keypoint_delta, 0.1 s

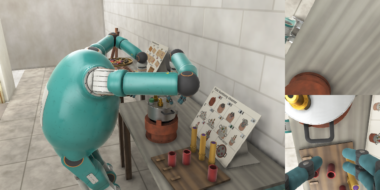R 163 501 1170, 1 100 0, 96 -1 29, 30, tips 0 -24 145, 12 23 146, -12 23 146. L -11 579 1503, 0 100 2, 67 -1 74, 126, tips 0 95 132, 12 -93 134, -12 -93 134. Base. Camera 769, -1 37 93, 100 2 0

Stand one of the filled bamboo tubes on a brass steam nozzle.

R541514467494500499503500501t500500500i500500500m500500500 L500500500t500501499i500499500m500499500 B500500500
